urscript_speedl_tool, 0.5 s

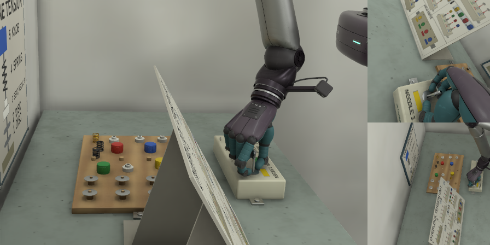R 149 398 947, 0 100 0, -62 0 -79, 11, tips 18 28 107, 18 64 108, 6 45 63, -10 43 56, -22 42 51. Base. Camera 423, 2 30 95, 100 -5 0

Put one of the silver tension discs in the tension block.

speedl(in_tool([0.000, 0.000, 0.000, 0.00, 0.00, 0.00]), a=5)
rq_move(197)
set_thumb([-0.002, -0.021, 0.005])
set_index([-0.002, 0.026, 0.004])
set_middle([0.000, -0.001, 0.008])
set_ring([0.000, -0.004, 0.005])
set_little([-0.001, -0.001, 0.004])
set_base([0.000, 0.000, 0.000])
